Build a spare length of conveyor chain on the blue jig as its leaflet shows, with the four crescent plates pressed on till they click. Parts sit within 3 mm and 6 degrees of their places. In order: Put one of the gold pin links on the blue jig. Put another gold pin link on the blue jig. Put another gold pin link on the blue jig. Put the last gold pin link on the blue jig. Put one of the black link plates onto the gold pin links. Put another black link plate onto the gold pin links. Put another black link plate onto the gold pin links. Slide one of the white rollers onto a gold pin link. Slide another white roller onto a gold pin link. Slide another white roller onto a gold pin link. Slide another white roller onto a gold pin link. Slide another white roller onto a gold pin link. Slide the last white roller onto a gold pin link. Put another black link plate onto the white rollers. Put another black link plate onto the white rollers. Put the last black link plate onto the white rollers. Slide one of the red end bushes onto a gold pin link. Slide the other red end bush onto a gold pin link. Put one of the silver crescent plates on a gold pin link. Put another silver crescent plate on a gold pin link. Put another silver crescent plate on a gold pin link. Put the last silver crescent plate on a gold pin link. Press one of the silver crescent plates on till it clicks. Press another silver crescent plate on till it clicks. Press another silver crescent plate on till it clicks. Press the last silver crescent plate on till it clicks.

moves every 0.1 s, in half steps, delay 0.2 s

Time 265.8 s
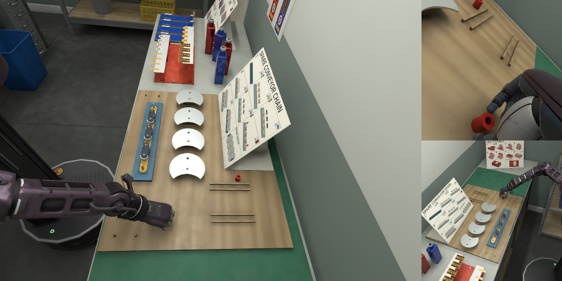C552 R482669304500600500600500502017t513518604i513560605m505536563r491534555l482533550e406586289

Rt500505500i500497500
hold
Ri500497500
Rt500504500i500497500
Rt500503500i500497500
Rt500503500i500496500
Rt500504500i500496500
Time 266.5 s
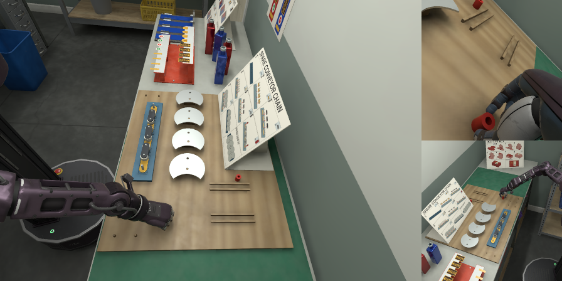C552 R482669304500600500600500502010t513524604i513556605m505536563r491534555l482533550e406586289

Rt500501500i500501500
Rt500504499i500497499m500500499
Rt501507498i501493498m500500497r500500497l500500498
hold
Rm500500497
Rt500506498i501493498m500500497r500500498l501500498
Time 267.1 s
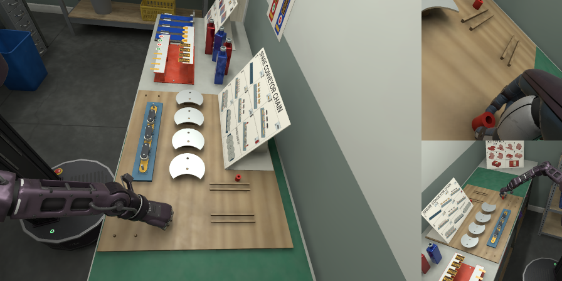C552 R482669304500600500600500502006t513527604i513554605m505536560r491534553l482533548e406586289

Rr500500498
Rm500500497r500500498l501500498
hold
R499494502500498500500m500500497r500501498l500500498
R498486504
